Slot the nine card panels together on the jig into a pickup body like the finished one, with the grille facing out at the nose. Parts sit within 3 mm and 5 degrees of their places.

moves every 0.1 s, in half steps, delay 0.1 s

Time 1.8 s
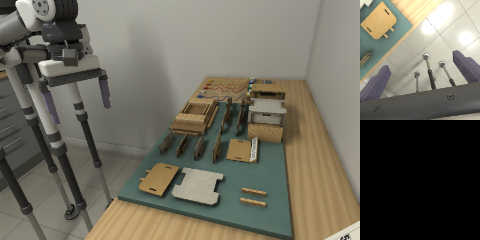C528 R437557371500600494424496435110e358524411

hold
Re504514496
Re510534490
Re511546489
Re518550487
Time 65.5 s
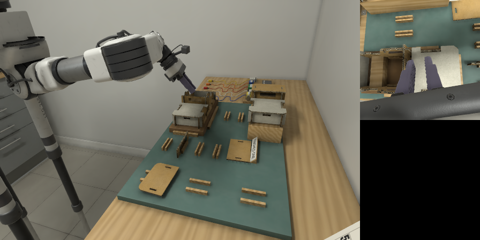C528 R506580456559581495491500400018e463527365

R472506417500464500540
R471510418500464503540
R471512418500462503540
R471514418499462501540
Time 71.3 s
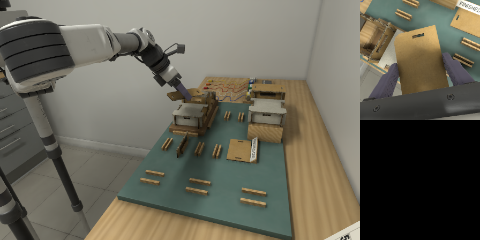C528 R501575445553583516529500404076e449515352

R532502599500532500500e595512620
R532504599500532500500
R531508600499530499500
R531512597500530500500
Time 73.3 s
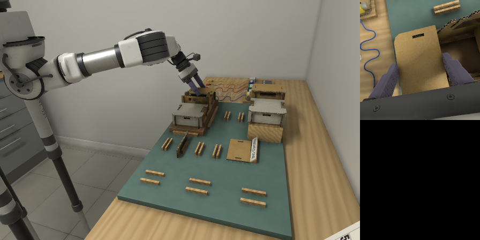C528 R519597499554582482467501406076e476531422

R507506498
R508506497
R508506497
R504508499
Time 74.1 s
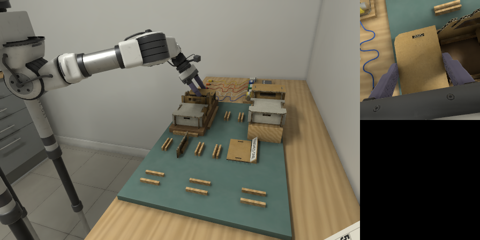C528 R519599499554582482467501406076e476532422

R497506500
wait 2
R500504500500500500510
R500502500500500500509
hold
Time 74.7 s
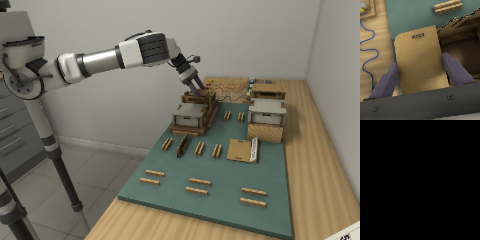C528 R519599499554582482467501406076e476532422

hold
hold
hold
hold
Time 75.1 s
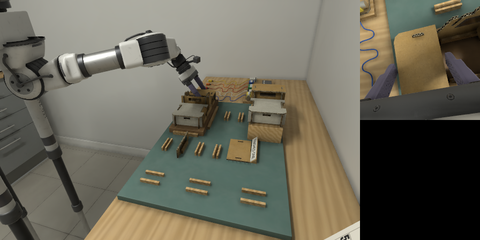C528 R519599499554582482467501406085e476532422

hold
R499474499
R497450492501496501500
R491442472500482503500
R488450452500470503460
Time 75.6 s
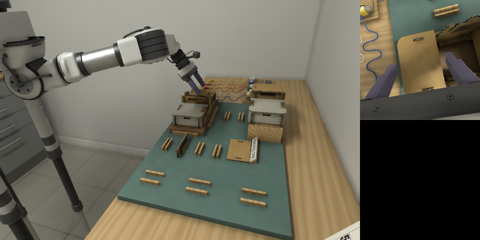C528 R518591497554583485472501404085e476527417

R485466438500464503460
R482480432499462504460
R481490431500462506500
R481496431500464506460
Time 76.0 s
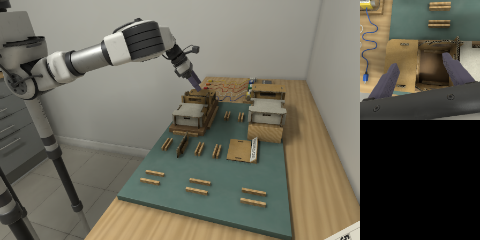C528 R514586483554584500499501400063e473522394

R481500431499464504463
R479502430499462504500
R479504430499462504500
R479506430499462504500
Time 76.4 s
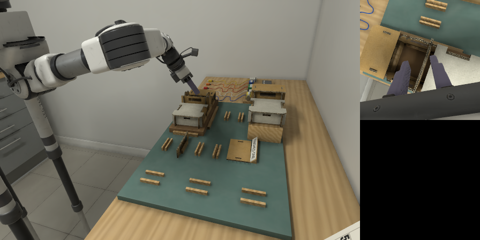C528 R510586468550586514527501404026e466521372

R481510431499464504500
R481510431499464504500
R481512431499462504500
R481514431497462503500
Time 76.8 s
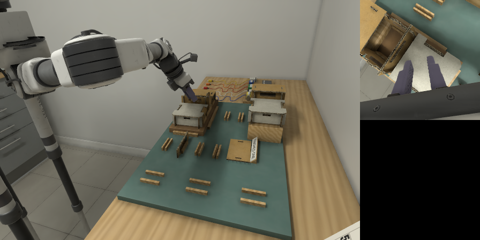C528 R505588453542587526552501414026e453524353

R481516431497462503500
R481516431496462504500
R481518431496462504500
R479520432497462503500
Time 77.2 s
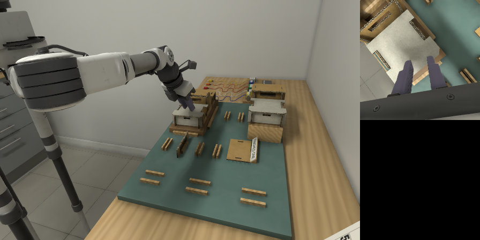C528 R501591438531589534573500432026e440528339

R479520432497462503500
R481522434496462501500
R481526434496462501500
R481530437496464501500
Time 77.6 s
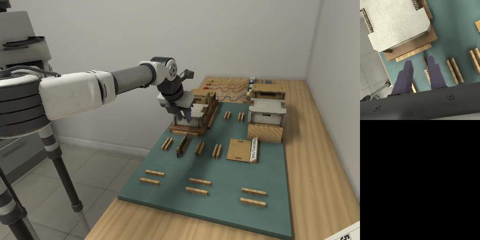C528 R497596424520590540589500455026e428535331

R487532448496474501500
R491534463499486501500
R496522482499494501500
hold
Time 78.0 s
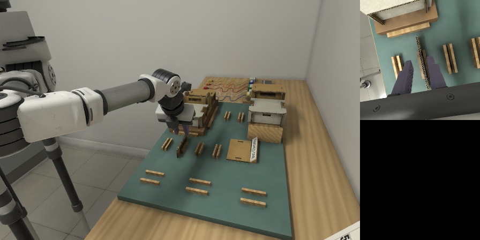C528 R494602416514590541594501466026e423540328

R500500500
hold
R500504500
R501522499
R501540499501500501500
